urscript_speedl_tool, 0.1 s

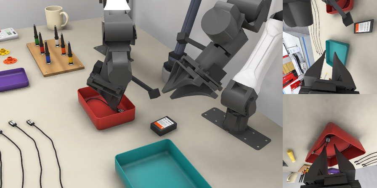R -58 523 755, -29 94 17, -28 9 -96, 25. L 77 386 615, -61 75 -25, 74 66 16, 25. Camera 557, 2 54 84, 100 -3 0

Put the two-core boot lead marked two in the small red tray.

speedl(in_tool([-0.071, -0.046, -0.170, -0.34, 0.15, 0.06]), a=5) # right
rq_move(171) # right
speedl(in_tool([0.000, 0.000, 0.000, 0.00, 0.00, 0.00]), a=5) # left
rq_move(168) # left
